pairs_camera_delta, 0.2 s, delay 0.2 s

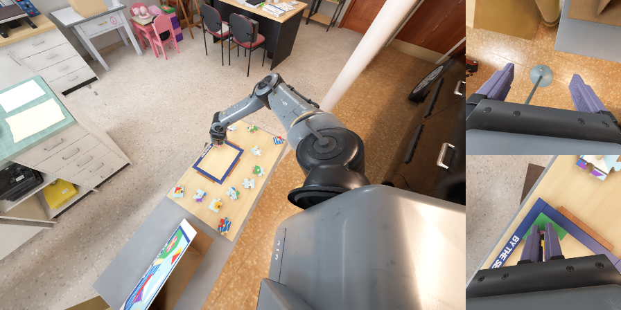R -93 -93 1014, -10 10 99, 96 -24 12, 10. L -204 721 393, -26 51 82, 52 -65 56, 94. Base. Head -73 61. Camera 902, 0 -48 -88

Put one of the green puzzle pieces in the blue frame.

R: position x=-1 y=+5 z=+7 grip=-10 | L: position x=+0 y=+0 z=+0 | base forward=+0 left=+0 turn_left=+0.0
